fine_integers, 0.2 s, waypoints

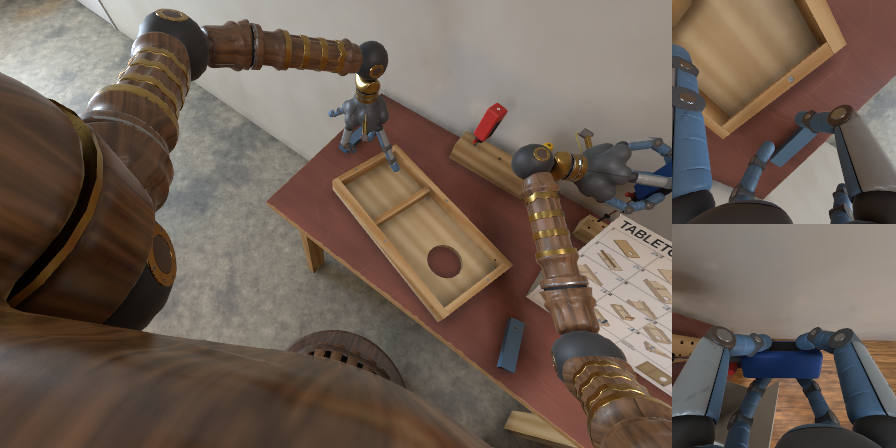R 755 -468 284, 26 -97 -2, -67 -19 72, 57, tips 0 -38 177, 37 0 177, -1 39 177, -38 1 177. L 741 227 93, 0 0 -100, -91 42 0, 50, tips 0 35 179, 143 0 160, 0 -35 179, -142 0 161. Base. Camera 96 26 876, 40 18 -90, 41 -91 0
75546,-46762,28390,15924,-4162,8019,5662,0,-3762,17697,3672,-6,17717,-149,3860,17738,-3786,147,17670,74135,22686,9305,16897,-26475,-61,4970,0,3472,17891,14348,-8,15985,9,-3458,17862,-14230,-6,16088,0,0,0

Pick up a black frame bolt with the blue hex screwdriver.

75538,-46748,28440,15912,-4162,8022,4126,-200,-1303,16494,470,1894,15917,1745,267,15550,-287,-1753,15570,75342,22954,9200,18906,-25047,67,4986,0,3447,17889,14738,-8,15597,9,-3478,17847,-14600,-6,15744,-2,0,0
